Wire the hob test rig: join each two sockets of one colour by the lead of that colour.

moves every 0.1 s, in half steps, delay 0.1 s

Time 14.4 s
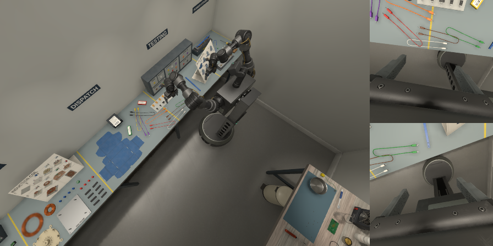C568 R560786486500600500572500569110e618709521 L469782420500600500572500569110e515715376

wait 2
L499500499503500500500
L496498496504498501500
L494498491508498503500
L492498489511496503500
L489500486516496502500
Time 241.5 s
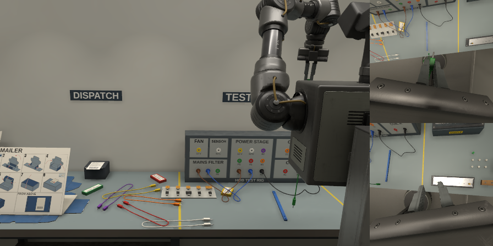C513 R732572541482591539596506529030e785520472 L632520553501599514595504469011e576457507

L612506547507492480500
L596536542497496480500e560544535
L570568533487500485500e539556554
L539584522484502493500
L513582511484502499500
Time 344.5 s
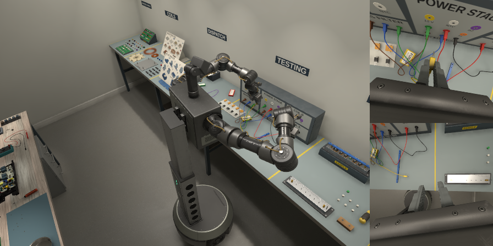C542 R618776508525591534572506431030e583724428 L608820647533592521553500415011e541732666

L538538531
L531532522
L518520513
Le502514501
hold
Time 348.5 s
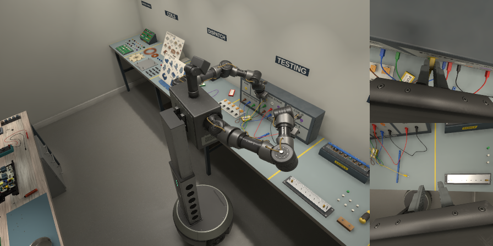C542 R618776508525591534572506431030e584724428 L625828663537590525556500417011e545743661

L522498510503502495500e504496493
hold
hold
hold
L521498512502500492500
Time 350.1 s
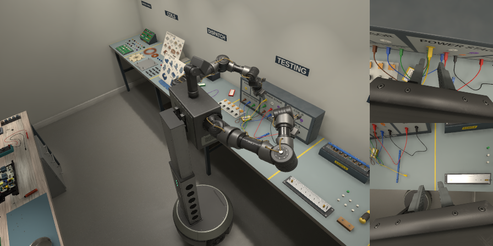C542 R618776508525590534572506431030e583724428 L619818658539589523548501412030e540733668

L462472450498540511500
L464484442498540511500
L466496439498540508500
L469510434498540508500
L471524430496540507500e505504496
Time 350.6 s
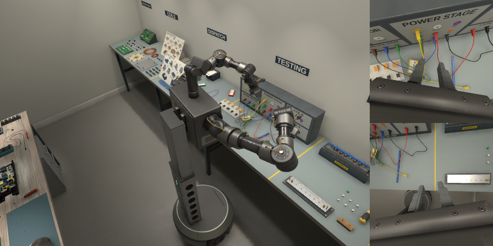C542 R618776508525591534572506431030e583724428 L609810645537593509514504401030e536726672

L476532426497540505500
L478534425496538502500
L479538424496540502500
L478540423495540501500
L478540425495540501500
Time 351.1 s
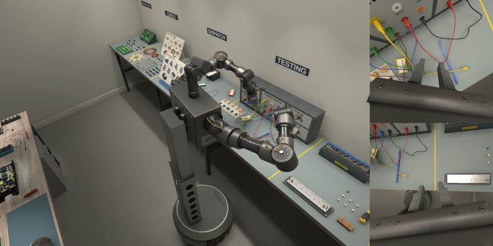C542 R618776508525591534572506431030e583724428 L603817627534594494479501402030e538729670

L478540423493540500500
L478540423494538499500
L477540420494538499500e515532481
L478540418493540496500e518530473
L480540419493540496500e515534474
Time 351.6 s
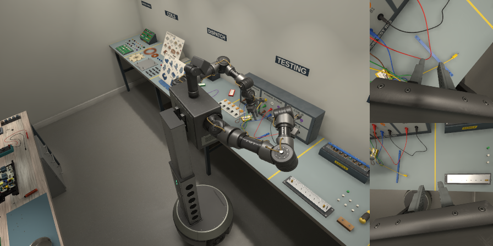C542 R618776508525591534572506431030e583724428 L598826610530593480451497413030e541738666

L476546417491538495500e515542474
L478546418491538495500e514544471
L478558418492538493500e515554465
L479568424493538492500e515560462
L482578439496534491500e512562463
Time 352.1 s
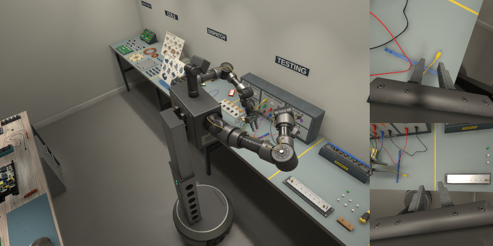C542 R618776508525590534572506431030e583723428 L592839587523590464422495437030e546748658

L486582455496528491500e505564468
L490572473500520493500
L494554487500514496500
L498528496
hold
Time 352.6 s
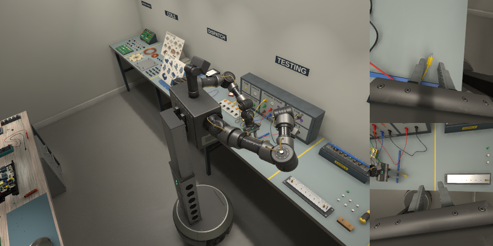C542 R618776508525591534572506431030e583724428 L589857577520588458410499456030e547761651

L499500502501500498500
hold
hold
hold
L501510498500504500500
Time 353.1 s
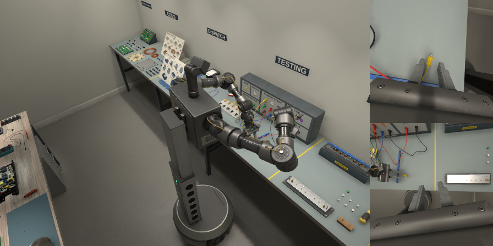C542 R618776508525591534572506431030e583724428 L589858577520588458410500457030e547763650

L502522497503508502500
L500540496505512503500
L501548494507514504500
L500550496505512503500
L502542497504508500500
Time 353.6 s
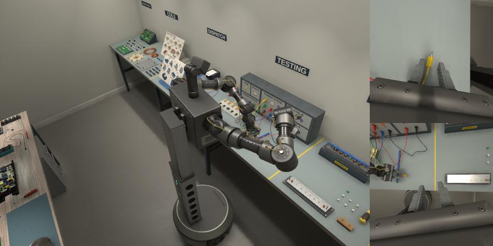C542 R618776508525591534572506431030e583724428 L589866576515590459406499465030e548766645

L499536497
L499528497e500516484
L500518500e501508491
hold
L500500500
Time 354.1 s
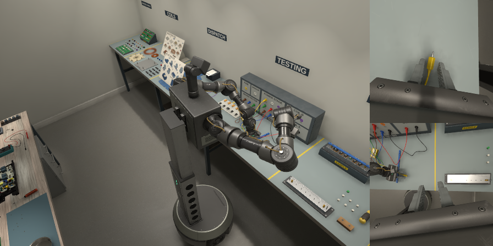C542 R618776508525591534572506431030e583724428 L589874575514591460406500467030e548771640

hold
hold
L499500502500500500470
hold
hold
hold
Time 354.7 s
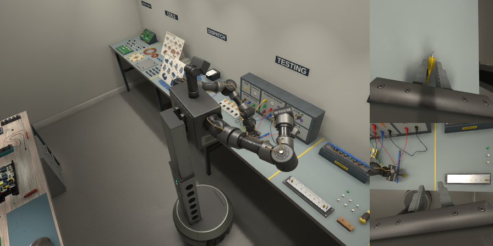C542 R618776508525591534572506431030e583724428 L589873575514591460406500467015e548771640

L500490500
L500472500
L503446506498498499500
L503422515497492501500
L506402529495486501500e495434557
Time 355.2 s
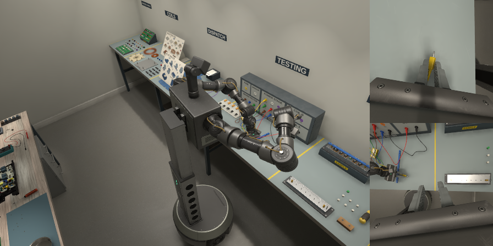C542 R618776508525591534572506431030e583724428 L589869575514591460406500467014e549768643

L508394542493480500500e490426566
L508392551493476500500e484424569
L508394555493472500500
L506396561496472500500
L503402566497472498500
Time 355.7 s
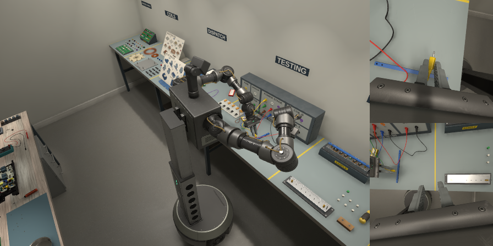C542 R618776508525591534572506431030e583724428 L591843586522589459413498450014e545750659

Re500498500 L501406574497470498500e458434566
L501410579497468498500
L498414584498466499500
L498418589499464497500
L496422595499464497500
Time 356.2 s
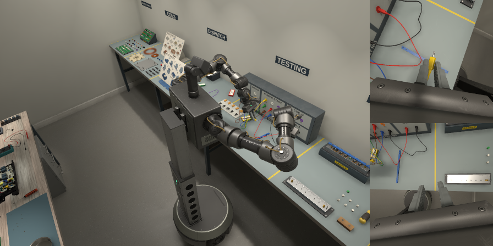C542 R618776508525591534572506431030e583724428 L592820604533587464429498429014e534735675

L493430597499462497500e435446553
L489440604499460497500
L489452604501460498500
L487462608500460500500
L485472607499458502500e440478537
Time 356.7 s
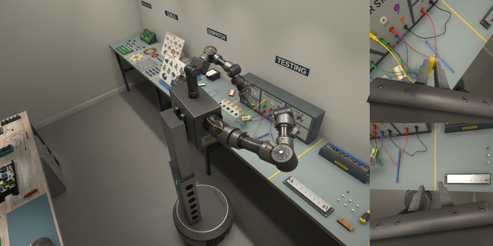C542 R618776508525591534572506431030e583724428 L590803629546586477456499410014e518724688

L481484605499458502500e445484531
L480494604501458503500e453492526
L481502602501460503500e457500524
L482508600501460503500e460502521
L481516597501458503500e467508518
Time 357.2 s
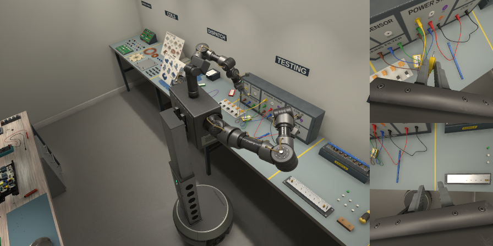C542 R618776508525591534572506431030e583724428 L585799655550587494491498400014e505721696

L482524596500458504500e473510515
L481534593500458504500
L482540589500460504500
L479548585500460504500
L481552581500460504500
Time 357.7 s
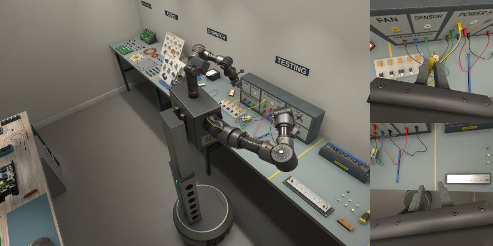C542 R618776508525591534572506431030e583724428 L581806678546588510526498403014e498724700

L485554574502464504500
L492556569502468504500e513524498
L505554560502476504500
L521554549501486503500
L528546535500494500500
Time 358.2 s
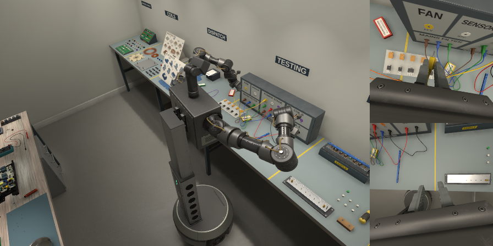C542 R618776508525591534572506431030e583724428 L578819697538590523553499415014e499731700

L532540525
L523526516
L512512507
hold
hold
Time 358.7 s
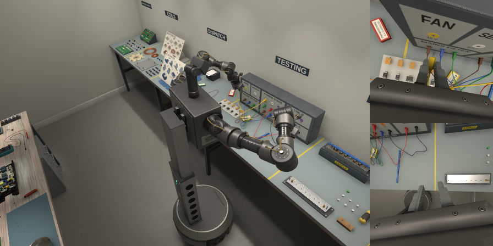C542 R618776508525591534572506431030e583724428 L584828703537590524555500417014e505737698

L498498499
hold
hold
L506498510
L511496520
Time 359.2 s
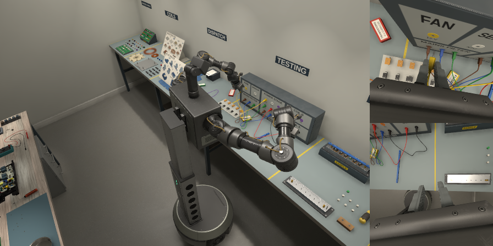C542 R618776508525591534572506431030e583724428 L584828703537590524555499416014e504737698

L517496526
L520498525502498501500
L520498518
L516500512
L512500507
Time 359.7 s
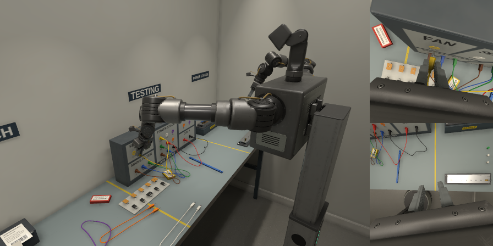C522 R608602614459591511539506592030e696550611 L433653515463590525558500582014e472563443

L489500506
L488498507
L486500509
hold
hold
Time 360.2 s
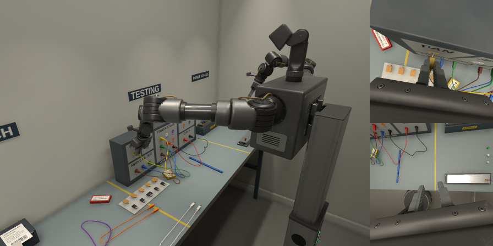C522 R609601614459590511539506592030e696550611 L430653516464590525558500582011e472564446

L493500503501500502500
hold
hold
L485500510503500503500e502494509
L477500516504500505500e501500514
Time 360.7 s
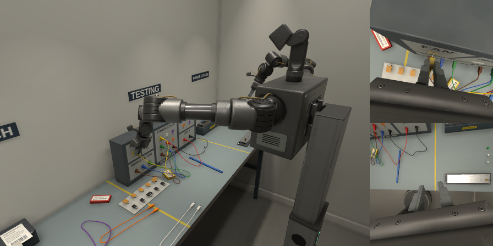C522 R609601614459590511539506592030e696550611 L430653516464590525558500582011e472564446

L474502519505500506500e501502514
L469502522506498508500e500510510
L468502521
L477504516
L488504507501500502500
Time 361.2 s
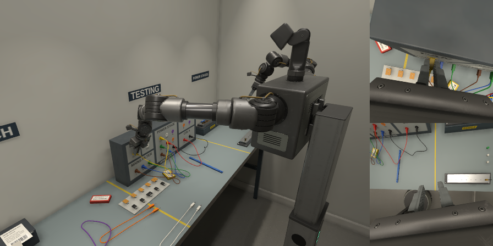C522 R609601613459590511538506592030e696549611 L428652518463589526558500582011e473564448

L497504503500500500500
L502504499
L506504498
hold
L504504499
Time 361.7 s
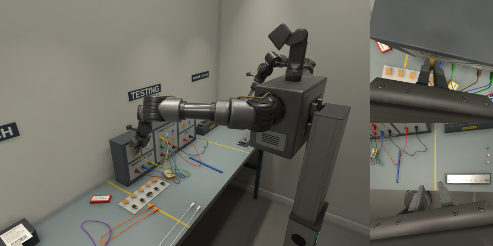C522 R608602614459591511539506592030e696549611 L428652518463589526558500582011e472564447

L498504504
L491504508501500502500
L486504511
L484504513503500503500
L483504511
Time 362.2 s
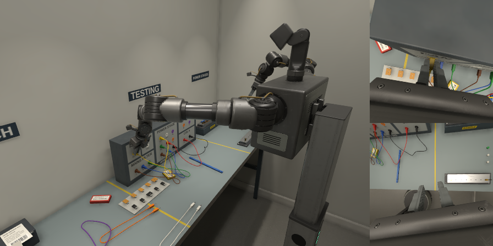C522 R609601614459590511539506592030e696549611 L428652518463589526558500582011e473564448

hold
hold
L492502506503500503519
L500498503
L509486495
L520470484501502502500
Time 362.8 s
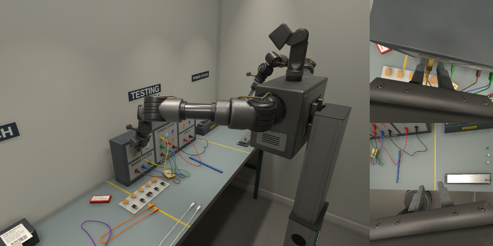C522 R608602614459591511539506592030e696549611 L428652519462589526558500582030e473564448

L535446474504510502500e496460447
L546434468504522502500
L551436464504532499500
L551446464503538497500
L554462461503542497500
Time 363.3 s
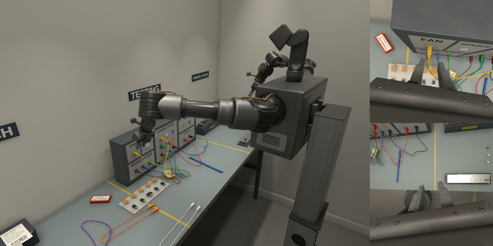C522 R609601614459590511539506592030e696550611 L438639512466588535570498572030e472556434

L560478456502542499500
L567494453500542500500e509496423
L570506453499542498500e510502433
L575522449497544497500e511512434
L575534449499544498500e512520439
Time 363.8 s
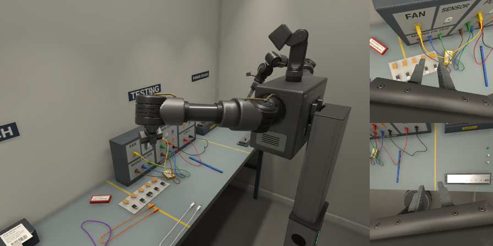C522 R608601614459591511539506592030e696550611 L453636501481588544590498543030e474554414

L574544448499542498500
L575548447499542498500
L580550446499542498500
L584552445500542497500
L584554445500542497500
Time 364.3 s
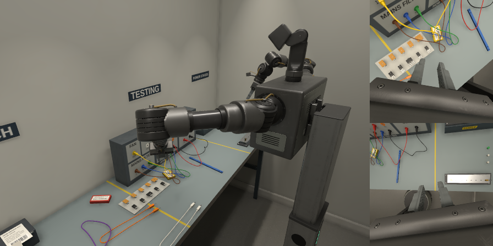C522 R608602614459591511539506592030e696550611 L472647488499588547600497507030e477560399

L584556445502542499500
L585558443502542499500
L583560443503540497500
L581570444500542497500
L576578451500542500500e506542492
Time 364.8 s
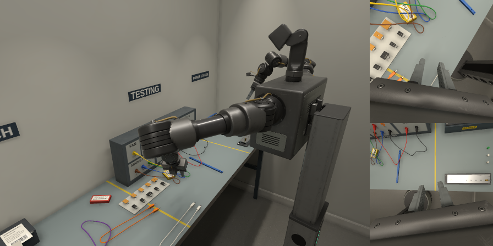C522 R608602614459591511539506592030e696550611 L493661474517587546596496472030e481568389

L562586460500540503500
L548590467501536504500
L529578476501528507500
L517556486501520507500
L506530492
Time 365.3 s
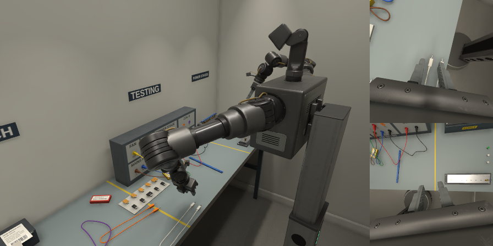C522 R608602614459591511539506592030e696549611 L506681465527588539584499445030e481578391

hold
hold
hold
hold
L501512502
L503526503500502500500
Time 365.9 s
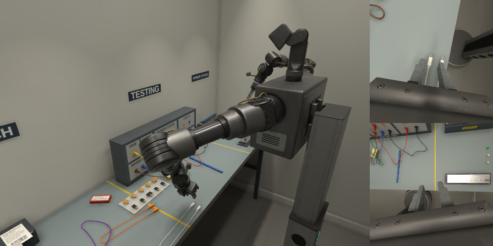C522 R608602614459591511539506592030e696549611 L506684465527588539582500443030e481580392

L505544503
L505552503500502500500
L504552502500502500500
L503544503
L501536502
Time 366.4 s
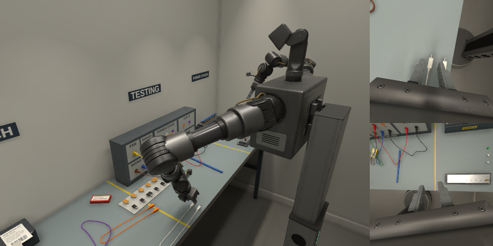C522 R608602614459591511539506592030e696549611 L507694466527588538581500441030e480586397

L501528502500500500500
L502516499
L500506500
hold
hold
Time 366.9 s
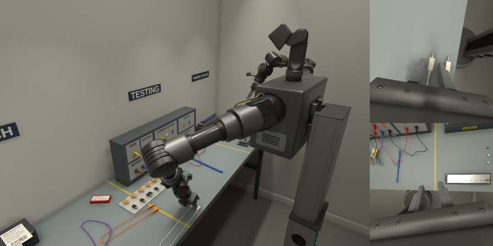C522 R608602614459591511539506592030e696549611 L508700466528588538581500441030e480590400

L500500500500500500470
hold
hold
hold
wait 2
L500490500
